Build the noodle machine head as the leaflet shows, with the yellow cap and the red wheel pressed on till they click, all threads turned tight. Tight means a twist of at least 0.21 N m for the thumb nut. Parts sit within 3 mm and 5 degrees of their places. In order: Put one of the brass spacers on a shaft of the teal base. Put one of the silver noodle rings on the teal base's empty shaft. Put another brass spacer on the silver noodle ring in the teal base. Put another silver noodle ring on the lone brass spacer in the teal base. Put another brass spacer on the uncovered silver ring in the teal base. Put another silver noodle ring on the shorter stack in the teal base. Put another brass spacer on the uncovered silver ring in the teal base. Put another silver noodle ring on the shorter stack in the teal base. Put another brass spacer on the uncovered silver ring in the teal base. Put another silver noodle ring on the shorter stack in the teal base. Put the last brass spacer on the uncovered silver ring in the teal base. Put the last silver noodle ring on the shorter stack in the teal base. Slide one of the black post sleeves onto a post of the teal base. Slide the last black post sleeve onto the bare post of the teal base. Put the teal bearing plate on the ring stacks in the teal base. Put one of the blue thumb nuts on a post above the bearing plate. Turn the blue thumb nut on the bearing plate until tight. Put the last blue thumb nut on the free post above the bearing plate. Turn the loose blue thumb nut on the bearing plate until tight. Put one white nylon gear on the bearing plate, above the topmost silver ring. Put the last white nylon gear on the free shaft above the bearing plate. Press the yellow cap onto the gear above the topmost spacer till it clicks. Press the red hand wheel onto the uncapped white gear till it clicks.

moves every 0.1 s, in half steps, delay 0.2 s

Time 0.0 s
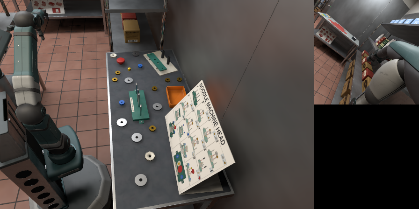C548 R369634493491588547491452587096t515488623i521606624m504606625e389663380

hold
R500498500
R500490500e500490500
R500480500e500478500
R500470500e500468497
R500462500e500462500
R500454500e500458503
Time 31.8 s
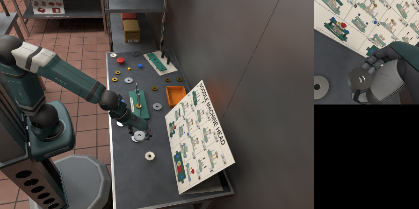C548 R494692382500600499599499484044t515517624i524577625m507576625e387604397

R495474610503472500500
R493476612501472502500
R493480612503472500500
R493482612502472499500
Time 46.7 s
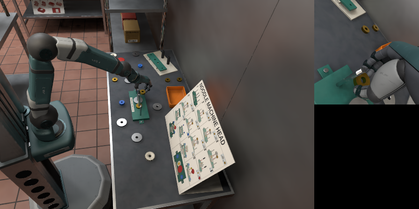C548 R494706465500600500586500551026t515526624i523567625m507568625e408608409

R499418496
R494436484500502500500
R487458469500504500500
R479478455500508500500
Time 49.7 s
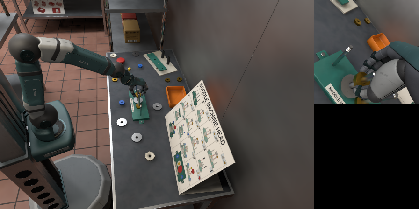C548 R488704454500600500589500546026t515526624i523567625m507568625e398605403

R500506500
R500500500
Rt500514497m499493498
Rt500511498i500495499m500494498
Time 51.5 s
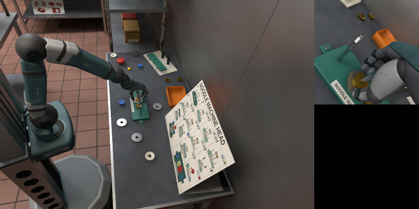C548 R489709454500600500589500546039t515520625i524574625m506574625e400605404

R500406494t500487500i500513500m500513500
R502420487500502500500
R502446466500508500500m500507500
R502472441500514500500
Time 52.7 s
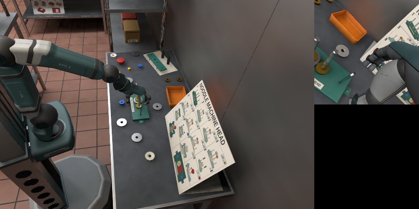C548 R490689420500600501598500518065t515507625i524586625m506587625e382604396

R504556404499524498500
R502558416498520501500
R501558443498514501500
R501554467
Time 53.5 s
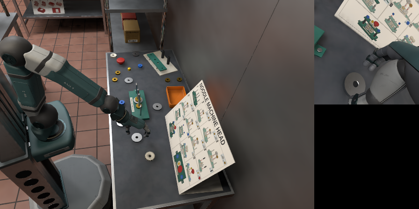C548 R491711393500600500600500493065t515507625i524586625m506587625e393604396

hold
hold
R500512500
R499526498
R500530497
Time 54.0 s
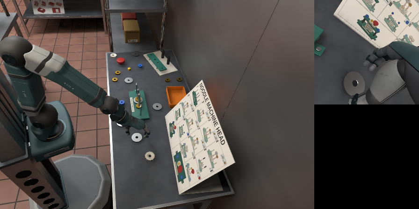C548 R491711393500600500600500492065t515507625i524586625m506587625e393604396

R500528500
R500516500500500500500
hold
hold
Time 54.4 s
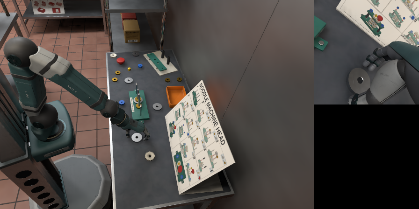C548 R491717392500600500600500492065t515507625i524586625m506587625e397605396

Rt500506500i500493500m500494500
Rt500512500i500487500m500488500
Ri500487500m500488500
Rt500509500i500495500m500495500
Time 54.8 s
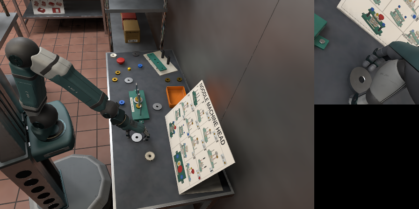C548 R491717392500600500600500492058t515510625i524582625m506584625e398605396

Rt500499500i499500500
Rt501505499i499497499m500498499
Rt501511498i499493499m500495498
Rt501516497i499492499m500493498
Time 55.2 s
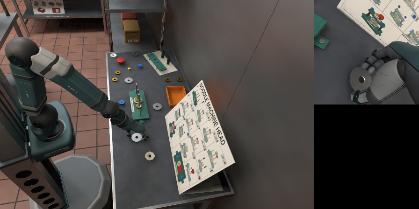C548 R491717392500600500600500492048t515514625i524577625m506577625e398605396

hold
Rt501516498i499491499m500492499
hold
hold
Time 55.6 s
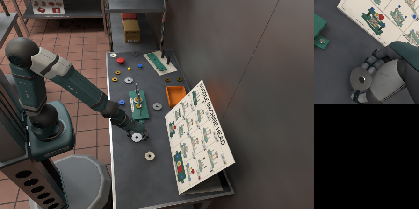C548 R491718392500600500600500492045t515516624i524576625m507576625e398605396

hold
R500474500
R500444506
R500424521500494500500
R501418541500488500500
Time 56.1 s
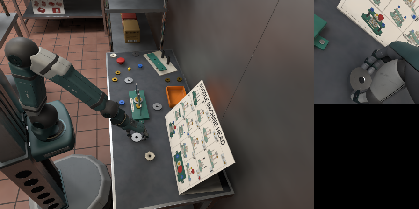C548 R491716392500600500600500492045t515516624i524576625m507575625e396605396

R501426565500482500500
R499436585500478500500
R501442597501474502500
R503448601501474502500
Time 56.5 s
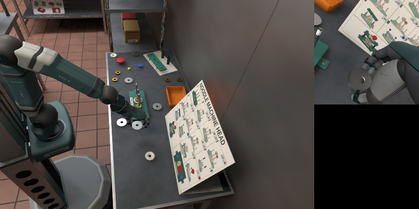C548 R491699401500600500600500501045t515516624i524575625m507575625e385604397

R502452604500474500500
R499458606502474499500
R499472606503476500500
R498488599501478502500
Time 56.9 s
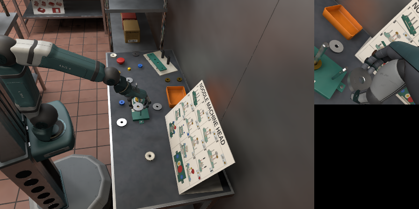C548 R491687421500600499598500520045t515516624i524576625m507575625e382604396

R499506575501484502500
R498518547502490499500
R498516525
hold
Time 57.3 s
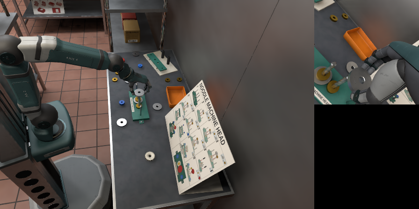C548 R491684439500600499594501535045t515516624i524576625m507575625e387604397

hold
hold
hold
hold
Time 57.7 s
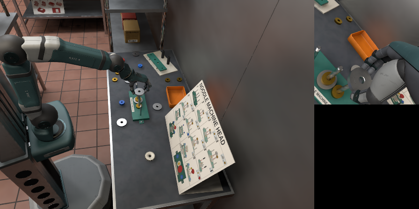C548 R491686442500600500593500537045t515516624i524576625m507575625e388604397

R500506500
R499512498
R500516500
R500522500
R500538500
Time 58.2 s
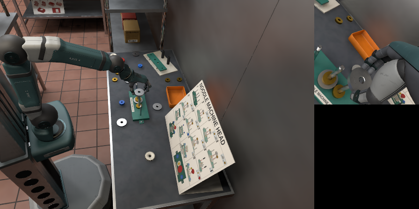C548 R491688442500600500593500537045t515516624i524576625m507575625e389604398

R500554500
R500566500t500516497i500492499
R500572500
R500562500
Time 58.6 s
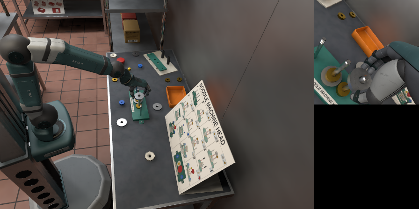C548 R491696442500600500593500537045t515515624i524575625m507575625e392604399

R500546500
R499526498
hold
hold
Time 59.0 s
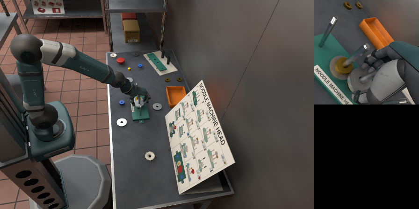C548 R491710442500600500593500537045t514516624i525575626m507575625e399605402

hold
Rt501512498i499494499m499494498
Rt500504500i500498500m500498500
Rt500499500i500501500m500501500
Rt500497500i500503500m500503500
R500500500t500496500i500505500m500505500
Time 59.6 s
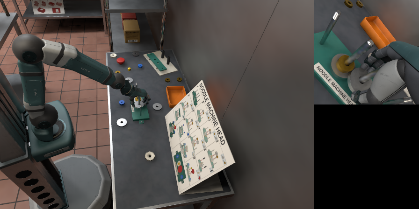C548 R491711442500600500593500537046t514515624i525575626m506576625e400605402

Rt501494500i500508500m500508500
Rt501497500i499506500m500506500
Rm500503500
R500496500t501507500i499495500m500495500
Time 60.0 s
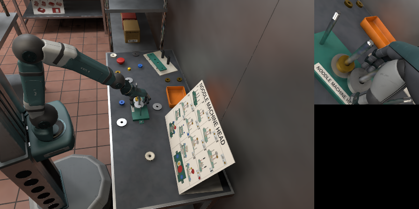C548 R491711442500600500593500537056t514510624i525581626m507581626e400605402

R500474500i500496500
R500446500t500505500i500496500m500495500
R500420500t500502500
R500404500t500507499i500496499m500496499
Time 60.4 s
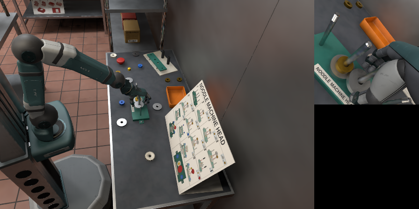C548 R491708442500600500593500537052t515514624i524580626m507580626e398605401

R498408504t500502500i500498500m500498500
R495424510500498500500t500499500m500501500
R487454527498492501500m500502500
R477482547498486501500
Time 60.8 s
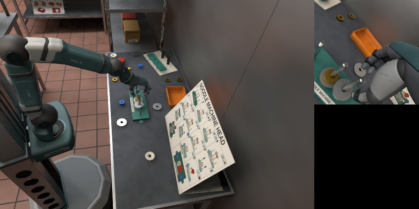C548 R491689443500600500593500537043t515519624i524577625m507576625e389604398

R467508568500482500500
R457522585500478500500
R452526591500476500500
R450528596500474500500
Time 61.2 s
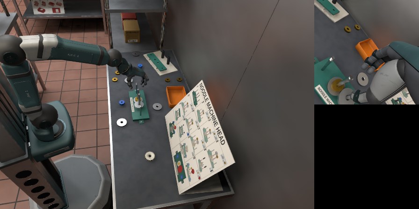C548 R486684452500600500589500546047t515516624i524578626m507578625e387604397

R449530597501476502500
R449528597501476502500
R448528595501476502500
R449528597503476500500
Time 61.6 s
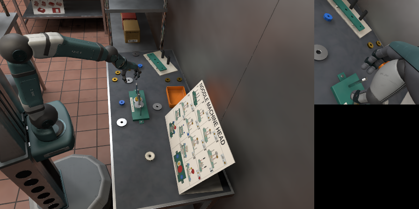C548 R476690471500600499578500562047t515516624i524577626m507578625e391604400

R449528597503478500500
R446528597503478500500
R446528597502478499500
R449530594500480500500
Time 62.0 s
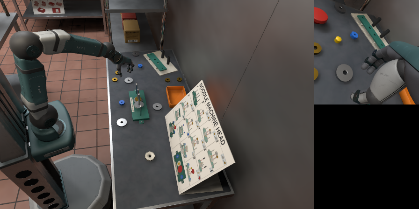C548 R466696491500600499566501575047t515516624i524577626m507578625e396605408

R453534586501482502500
R459538572503486500500
R472544548503490500500
R483548526
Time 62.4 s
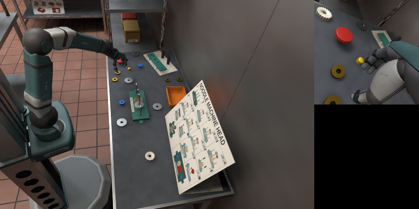C548 R456703510500600499554501584047t515516624i524577626m507578625e401608419

R491532511
hold
hold
hold
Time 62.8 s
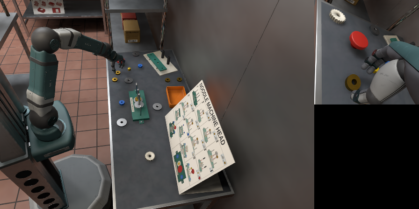C548 R452711517500600500550500586047t515516624i524577626m507578625e403611426

R500512500
R498526501
R500530503
R501526502
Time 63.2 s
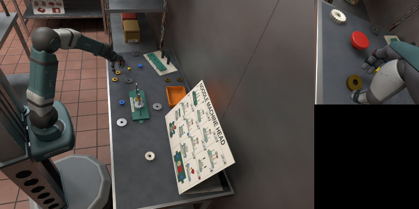C548 R452712517500600500550500586047t515516624i524577626m507578625e404611426

R500516500
hold
hold
Rt500506500i500494500m500494500
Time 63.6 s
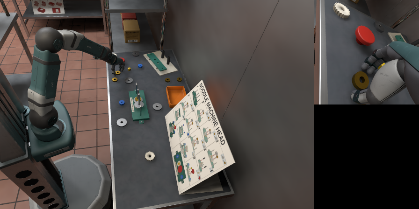C548 R452718517500600500550500586047t515516624i524577626m507578625e405612429

Rt500512500i500487500m500488500
Rt500512500i500487500m500488500
Rt500509500i500493499m500495500
Rt500499500
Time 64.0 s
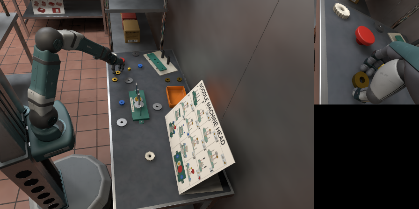C548 R452717517500600501550500586031t515523624i524570626m507570625e405612429

Rt500505498i499495498m500497498
R502502499t501511497i499492498m500494497
Rt501515496i499491498m499493497
Ri499492498m499494498
Rt501515496
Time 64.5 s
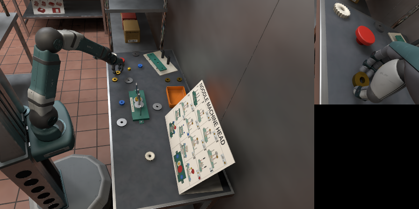C548 R452718517500600500550500586027t515525624i524567625m507567625e405612429

hold
hold
R500474500
R502446496
